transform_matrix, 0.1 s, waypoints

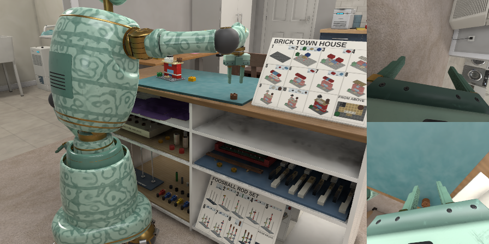R 506 -424 853, -1 0 -100, 73 -69 0, 43. L 17 392 362, -43 63 -64, -5 70 72, 110. Base. Camera -631 -1090 1148, 71 61 -36, 65 -76 -1
right matrix: 0.687 0.726 -0.009 0.506 0.726 -0.687 -0.003 -0.424 -0.008 -0.004 -1.000 0.853; gripper: 0.043
left matrix: -0.901 -0.046 -0.432 0.017 -0.339 0.696 0.633 0.392 0.272 0.716 -0.643 0.362; gripper: 0.110
base: 0.000 0.000 0.000

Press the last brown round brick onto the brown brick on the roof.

right matrix: 0.687 0.726 -0.011 0.508 0.726 -0.687 -0.004 -0.425 -0.010 -0.005 -1.000 0.852
left matrix: -0.901 -0.045 -0.432 0.017 -0.338 0.696 0.633 0.392 0.273 0.716 -0.642 0.361
base: -0.010 0.025 -0.115
